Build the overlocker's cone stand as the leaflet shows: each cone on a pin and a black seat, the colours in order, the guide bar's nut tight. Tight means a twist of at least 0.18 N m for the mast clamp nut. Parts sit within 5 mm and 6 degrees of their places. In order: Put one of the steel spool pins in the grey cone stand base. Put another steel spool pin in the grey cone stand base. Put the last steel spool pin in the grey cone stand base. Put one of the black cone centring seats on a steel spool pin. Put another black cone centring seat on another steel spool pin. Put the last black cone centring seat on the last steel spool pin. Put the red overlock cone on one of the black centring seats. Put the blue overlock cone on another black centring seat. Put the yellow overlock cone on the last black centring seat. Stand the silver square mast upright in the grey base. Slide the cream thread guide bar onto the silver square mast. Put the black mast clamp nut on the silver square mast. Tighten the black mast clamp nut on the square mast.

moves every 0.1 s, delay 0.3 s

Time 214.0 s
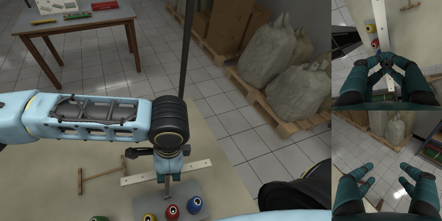C551 R630596314540566564585500447055t519464631i519536631m481536631r481464631e577610230 L499610289500600500514500599000t520504630i519494631m481496630r481504631e423549282

L500499499500572500500
L500499498500553500500
L500499498500531500500
L499499498
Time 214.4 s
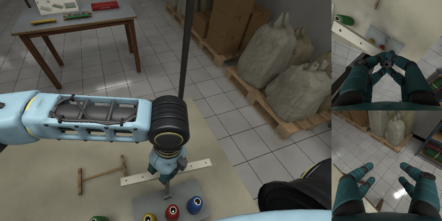C551 R630596314540566564585500447055t519464631i519536631m481536631r481464631e577610229 L499610289500600500582500558000t520504630i519494631m481497630r481504631e423549282

hold
hold
hold
Li500516492
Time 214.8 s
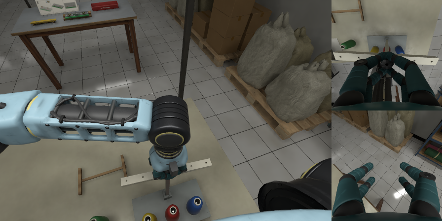C551 R630596314540566564585500447055t519464631i519536631m481536631r481464631e576610229 L499610289500600500597501525000t520504630i519494631m481497630r481504631e423549282

Lt499496498i500510495m500508495r500491495
Lt499506500i500498499m500496499r500503499
Lt499512501i500490500m500488500r500511500
Lt499513501i500489501m500487501r500512501
Lt499511501i500489501m500487501r500512501
Lt499508500i500495500m500494500r500509500
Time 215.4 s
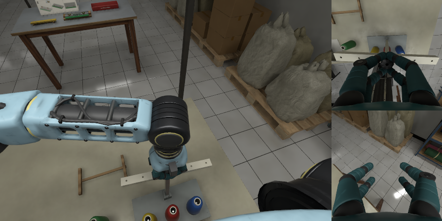C551 R630596314540566564585500447055t519464631i519536631m481536631r481464631e577610229 L499610289500600500597500524001t519509630i519491630m481493630r481508630e423549282

Lt499504500i500499500m500498500
L499500499500496500500t500499500r500499500
L499500499500477500500t500497500m500501500
L499499499500455500500
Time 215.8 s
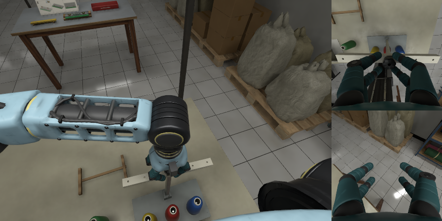C551 R630596314540566564585500447055t519464631i519536631m481536631r481464631e576610230 L499610289500600500597500524022t518521631i519482631m481482631r481521631e423549282

L500499498501437500500t500498500r500498500e499497500
L500499498501429500500
L500500498501426500500
L499500498500425500500
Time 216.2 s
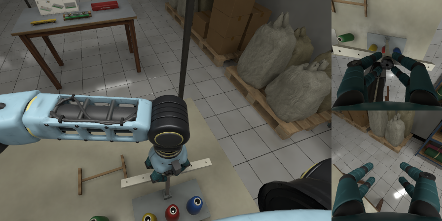C551 R630596314540566564585500447055t519464631i519536631m481536631r481464631e577610230 L499610289500600500582500558019t518518631i519483631m481483631r481518631e423549282

L499500499500424500500
L499499499500424500500e499498500
L499499499500424500500
L499499498500424500500
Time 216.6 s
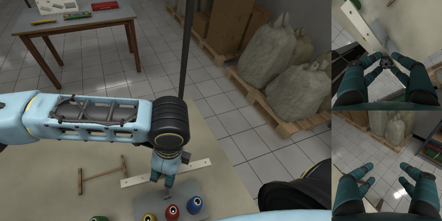C551 R630596314540566564585500447055t519464631i519536631m481536631r481464631e576610230 L499610289500600500515500599018t518517631i519483631m481483631r481517631e423549282

L499500498500424500500
L500500498500424500500e500498500
L500500499500424500500
L500500499500424500500
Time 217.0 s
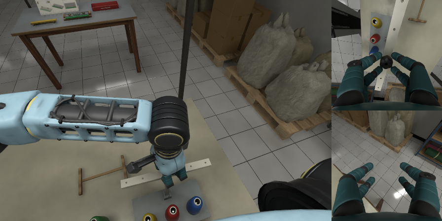C551 R630597314540566564585500447055t519464631i519536631m481536631r481464631e576610229 L499610289500600500437500578018t518517631i519483631m481483631r481517631e423549282

L499499499500424500500
L499499499500425500500
L499499498500425500500
L499500498501424500500e499498500
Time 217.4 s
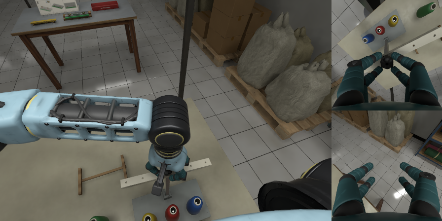C551 R630596314540566564585500447055t519464631i519536631m481536631r481464631e577610230 L499610289500600500400500507018t518517631i519483631m481483631r481517631e423548282

L499500498501424500500
L499500499501424500500
L499499499500424500500e501496500
L499499499500424499500
